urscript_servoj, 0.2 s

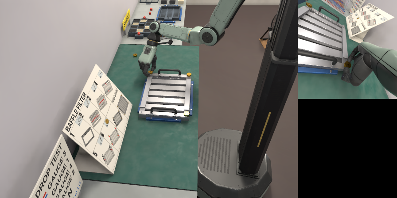R joints 22 14 72 39 -90 -95, 537 -41 34, 0 4 -100, 30 95 4, 10, tips 23 35 129, 24 75 131, 8 54 76, -13 51 67. Torso joints 811. Base. Camera 160 1151 976, 23 -70 -67, -96 -26 -6
servoj([0.3758, 0.2440, 1.2565, 0.6803, -1.5717, -1.6627])
rq_move(234)
set_thumb([0.023, 0.035, 0.129])
set_index([0.024, 0.075, 0.131])
set_middle([0.008, 0.054, 0.076])
set_ring([-0.013, 0.051, 0.067])
set_torso([0.811])
set_base([0.000, 0.000, 0.0000])

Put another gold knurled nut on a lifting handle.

servoj([0.3837, 0.2069, 1.3049, 0.6847, -1.5217, -1.5831])
rq_move(255)
set_thumb([0.023, 0.039, 0.127])
set_index([0.025, 0.070, 0.128])
set_middle([0.008, 0.053, 0.076])
set_ring([-0.013, 0.051, 0.068])
set_base([0.000, 0.000, 0.0007])
